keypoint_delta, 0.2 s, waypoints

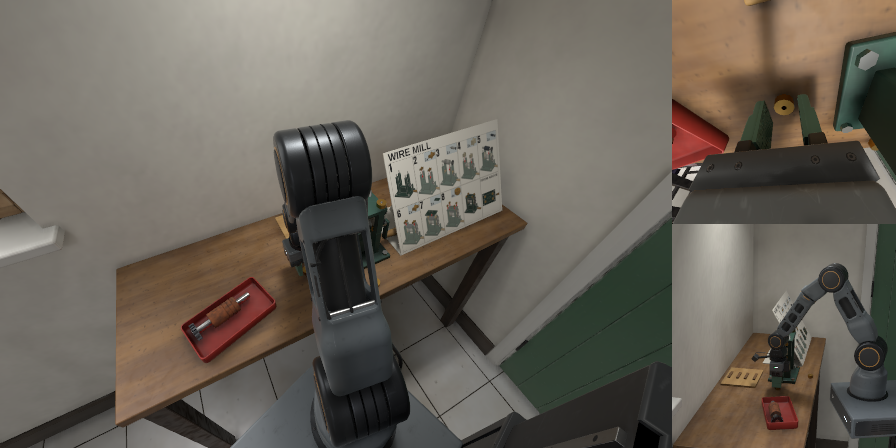R -81 650 473, 0 100 -1, 89 0 45, 34. Base. Head -45 46. Camera 1443, 0 72 70, 100 0 0

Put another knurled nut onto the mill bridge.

R500515500500500500500500500 B500500500
